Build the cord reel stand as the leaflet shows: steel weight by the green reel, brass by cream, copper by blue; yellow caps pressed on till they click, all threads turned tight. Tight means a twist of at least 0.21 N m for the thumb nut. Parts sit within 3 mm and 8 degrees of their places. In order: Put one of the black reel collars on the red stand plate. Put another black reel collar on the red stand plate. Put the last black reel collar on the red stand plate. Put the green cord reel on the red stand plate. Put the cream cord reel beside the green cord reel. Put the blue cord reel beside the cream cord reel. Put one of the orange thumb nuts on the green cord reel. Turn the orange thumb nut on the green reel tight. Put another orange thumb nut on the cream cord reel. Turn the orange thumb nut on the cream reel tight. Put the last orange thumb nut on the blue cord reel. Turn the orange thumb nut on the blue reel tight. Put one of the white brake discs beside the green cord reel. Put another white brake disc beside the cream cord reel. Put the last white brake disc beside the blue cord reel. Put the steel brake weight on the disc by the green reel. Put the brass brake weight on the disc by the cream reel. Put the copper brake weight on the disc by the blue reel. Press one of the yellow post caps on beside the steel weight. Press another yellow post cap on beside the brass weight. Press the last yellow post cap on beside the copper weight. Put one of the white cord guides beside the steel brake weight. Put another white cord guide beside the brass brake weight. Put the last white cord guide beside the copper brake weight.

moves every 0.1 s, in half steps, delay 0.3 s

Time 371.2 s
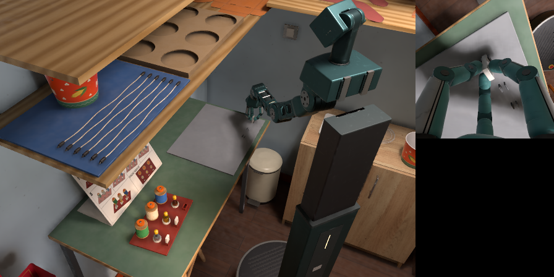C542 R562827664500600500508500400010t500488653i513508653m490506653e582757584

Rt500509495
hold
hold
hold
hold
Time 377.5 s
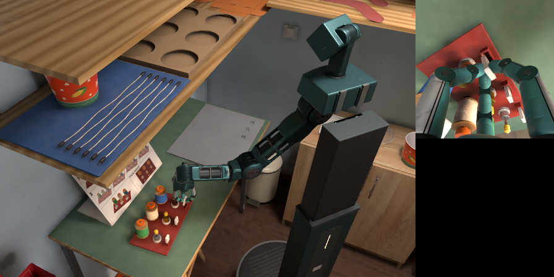C542 R473820510499600501519501402004t500492650i513508652m494504650e540768510

R495506506481504486500
R496508505479504488500
R500508507479502495500
R503506510480500503500
R504506505486500505500
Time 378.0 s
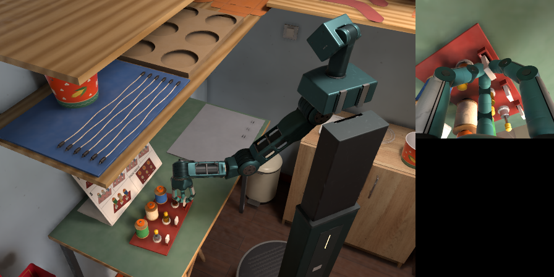C542 R472821510506599491517490402004t500492650i513508652m494504650e536765512

R503506502
R500506503
R499504504
R500504500510500497500
R499506494517500493500
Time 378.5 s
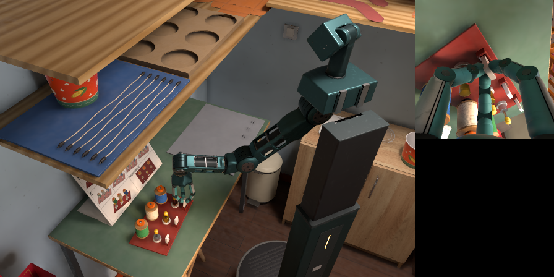C542 R473823511506597478516477404004t500492650i513508652m494504650e537766517

R495508489523500492500
R497508488525500493500
R499504492516500494500
R500500497507500497500
hold
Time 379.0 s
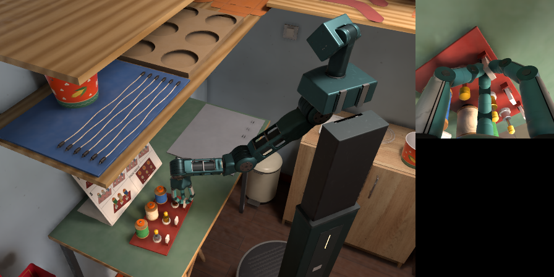C542 R472825511510599488515486402004t500492650i513508652m494504650e534762513

hold
R500506500
R500512500
hold
R500502500
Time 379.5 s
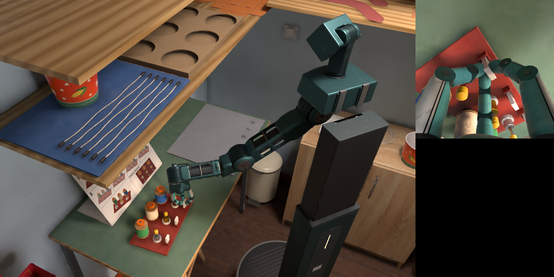C542 R472825510513599496515494401004t500492650i513508652m494504650e531758510

hold
hold
Rt500504497i488493493m508496495
R500500500t500497500i494497497m500500499
Rt500490502i502501500m492505502
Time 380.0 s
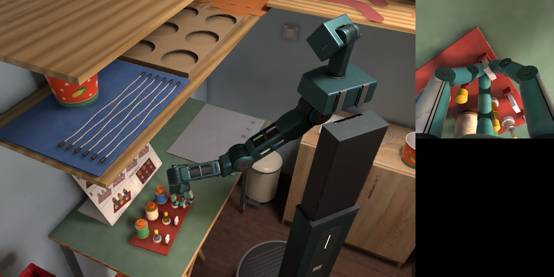C542 R472827510513599496515494401004t500492650i513508652m494504650e531757510

R500498500t500488502i505503500m489507502
Rt500488502i505503500m488507502
Rt500495501m493504501
Rm498501500
Rt500501500
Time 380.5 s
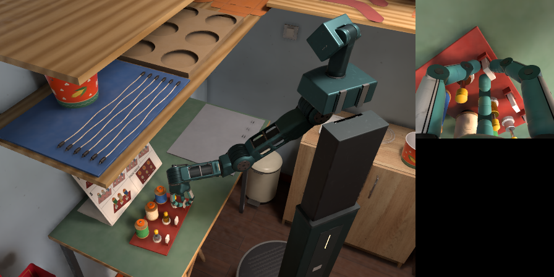C542 R472827510513599496515494401019t500482652i516509652m486508652e531758510

R500496500t500497500i503502500m498501500
R502472501500500503500t500491500i508504500m492504500
R507450500499498504500t500486500i512507500m488507500
R526446499499488504500t500486500i512507500m488507500
R547454499499476504500
R563460501499470504500t500496500
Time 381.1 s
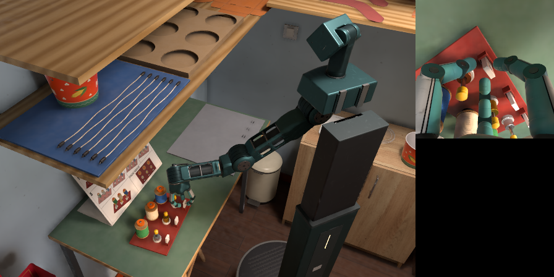C542 R472824510512599496515494401032t500475653i521512652m479512652e532759510

R569460500499466504500
R573462498499464504500
R574466499499464504500
R573468501500464503500
R572470500500464503500
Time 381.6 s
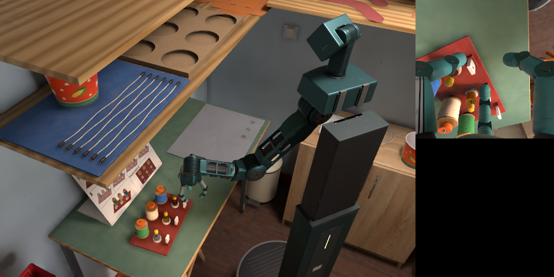C542 R484812510507600497535494407060t500462653i533519652m468519652e546774512

R567474499500466503500
R562480500502468504500
R546490501502476504500
R529500501500486503500
R513502499500492503500
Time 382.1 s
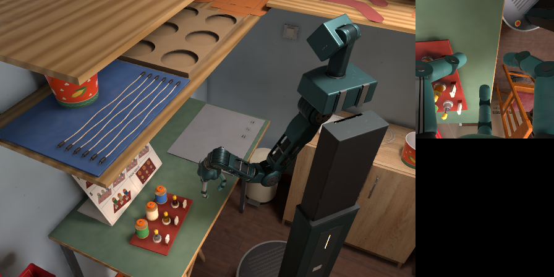C542 R503803510503600498563497423060t500461653i533519652m467519652e562784514

R506502499
hold
hold
hold
hold
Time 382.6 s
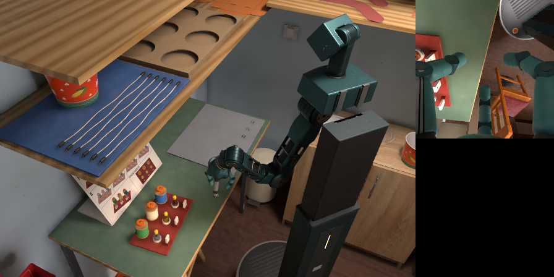C542 R510802510500600500573500432060t500461653i533519652m467519652e570787515

hold
hold
hold
hold
hold
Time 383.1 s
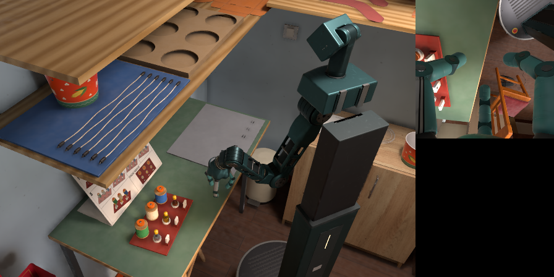C542 R510802510500600500573500432060t500461653i533519652m467519652e570787515

hold
hold
hold
hold
hold
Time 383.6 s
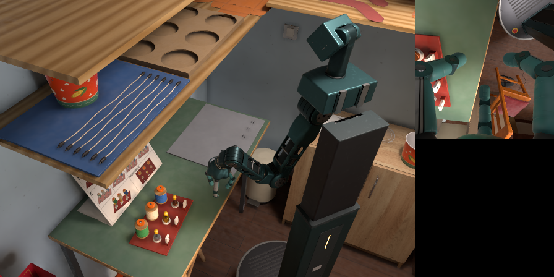C542 R510802510500600500573500432060t500461653i533519652m467519652e570787515

done
